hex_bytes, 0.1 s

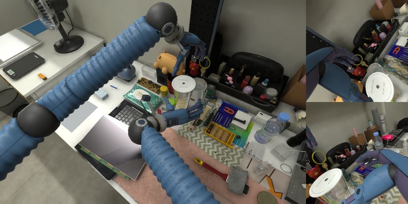R 75 542 403, 27 41 87, 96 -8 -26, 116, tips 15 -27 139, 23 111 142, 6 111 142, -11 112 137. L 100 432 490, 3 100 2, -82 3 -57, 116, tips 15 27 139, 23 -111 142, 6 -111 142, -10 -111 137. Camera 714, -7 80 60, 100 8 0

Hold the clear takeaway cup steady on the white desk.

7E87E98518008008000008008008008008008008008008008008008007FD80681E80080080000080080080080080080080080D800800800800
